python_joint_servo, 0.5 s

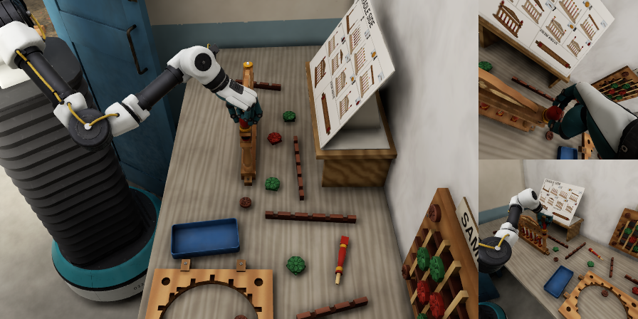R joints 10 53 100 26 -81 47, 458 -542 245, -1 -1 -100, 76 -65 0, 25, tips 16 25 124, 24 67 125, 7 64 125, -10 40 64, -21 40 57. Torso joints 448. Base. Camera 13 -1303 1024, 33 60 -73, 84 -54 -6
arm.servo_j([0.173, 0.916, 1.754, 0.457, -1.422, 0.819])
arm.gripper.move(0.025)
arm.move_thumb(0.016, 0.025, 0.124)
arm.move_index(0.024, 0.067, 0.125)
arm.move_middle(0.007, 0.064, 0.125)
arm.move_ring(-0.010, 0.040, 0.064)
arm.move_little(-0.021, 0.040, 0.057)
torso.move(0.448)
base.move(0.000, 0.000, 0.000)

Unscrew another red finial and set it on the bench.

arm.servo_j([0.062, 1.232, 1.651, 1.260, -1.014, -0.052])
arm.gripper.move(0.010)
arm.move_thumb(0.015, 0.031, 0.123)
arm.move_index(0.023, 0.060, 0.124)
arm.move_middle(0.006, 0.060, 0.124)
arm.move_ring(-0.010, 0.040, 0.059)
arm.move_little(-0.021, 0.041, 0.053)
